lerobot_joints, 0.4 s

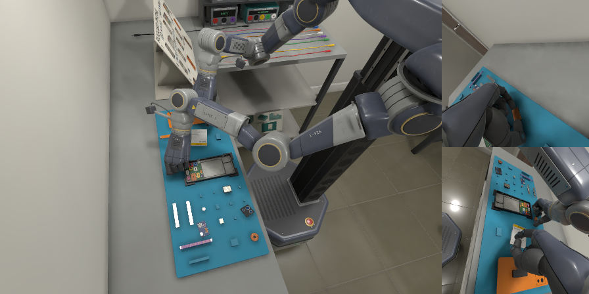R joints 54 37 -67 107 51 -95 -28, 414 -156 875, -9 -17 -98, 48 85 -19, 0, tips 33 78 94, 29 110 121, 5 40 64, -10 37 59, -22 38 55. L joints -19 54 -43 42 -1 -101 109, 567 18 804, 0 0 -100, -41 -91 0, 12, tips 17 -26 106, 18 -64 108, 6 -44 72, -9 -40 64, -21 -39 58. Torso joints 575. Base. Camera 553 447 1518, -18 -55 -82, -97 24 5
{"right_j1.pos": 53.8, "right_j2.pos": 36.6, "right_j3.pos": -67.4, "right_j4.pos": 107.3, "right_j5.pos": 51.4, "right_j6.pos": -94.7, "right_j7.pos": -28.2, "right_grip.pos": 0, "right_thumb_x.pos": 32.9, "right_thumb_y.pos": 77.8, "right_thumb_z.pos": 94.4, "right_index_x.pos": 29.0, "right_index_y.pos": 110.2, "right_index_z.pos": 121.1, "right_middle_x.pos": 5.3, "right_middle_y.pos": 40.4, "right_middle_z.pos": 63.9, "right_ring_x.pos": -9.6, "right_ring_y.pos": 37.4, "right_ring_z.pos": 58.9, "right_little_x.pos": -21.9, "right_little_y.pos": 37.6, "right_little_z.pos": 54.6, "left_j1.pos": -19.0, "left_j2.pos": 53.9, "left_j3.pos": -43.0, "left_j4.pos": 42.4, "left_j5.pos": -1.3, "left_j6.pos": -101.4, "left_j7.pos": 109.1, "left_grip.pos": 13, "left_thumb_x.pos": 17.3, "left_thumb_y.pos": -26.5, "left_thumb_z.pos": 106.5, "left_index_x.pos": 17.6, "left_index_y.pos": -63.6, "left_index_z.pos": 107.9, "left_middle_x.pos": 6.4, "left_middle_y.pos": -43.8, "left_middle_z.pos": 72.1, "left_ring_x.pos": -9.4, "left_ring_y.pos": -40.2, "left_ring_z.pos": 64.1, "left_little_x.pos": -21.1, "left_little_y.pos": -38.9, "left_little_z.pos": 57.9, "t1.pos": 575.5, "forward.pos": 0.0, "left.pos": 0.0, "turn_left.pos": 0.0}

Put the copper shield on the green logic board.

{"right_j1.pos": 53.8, "right_j2.pos": 36.6, "right_j3.pos": -67.4, "right_j4.pos": 107.3, "right_j5.pos": 51.4, "right_j6.pos": -94.7, "right_j7.pos": -28.2, "right_grip.pos": 0, "right_thumb_x.pos": 33.0, "right_thumb_y.pos": 77.7, "right_thumb_z.pos": 94.8, "right_index_x.pos": 28.3, "right_index_y.pos": 109.9, "right_index_z.pos": 121.3, "right_middle_x.pos": 5.0, "right_middle_y.pos": 39.5, "right_middle_z.pos": 63.8, "right_ring_x.pos": -9.6, "right_ring_y.pos": 37.5, "right_ring_z.pos": 58.7, "right_little_x.pos": -22.2, "right_little_y.pos": 37.4, "right_little_z.pos": 55.3, "left_j1.pos": -18.8, "left_j2.pos": 54.3, "left_j3.pos": -42.9, "left_j4.pos": 43.6, "left_j5.pos": -1.3, "left_j6.pos": -102.8, "left_j7.pos": 108.5, "left_grip.pos": 9, "left_thumb_x.pos": 17.3, "left_thumb_y.pos": -28.9, "left_thumb_z.pos": 105.8, "left_index_x.pos": 17.8, "left_index_y.pos": -61.1, "left_index_z.pos": 107.1, "left_middle_x.pos": 6.3, "left_middle_y.pos": -43.8, "left_middle_z.pos": 69.2, "left_ring_x.pos": -9.9, "left_ring_y.pos": -40.8, "left_ring_z.pos": 60.9, "left_little_x.pos": -21.1, "left_little_y.pos": -39.4, "left_little_z.pos": 55.9, "t1.pos": 575.5, "forward.pos": 0.0, "left.pos": 0.0, "turn_left.pos": 0.0}
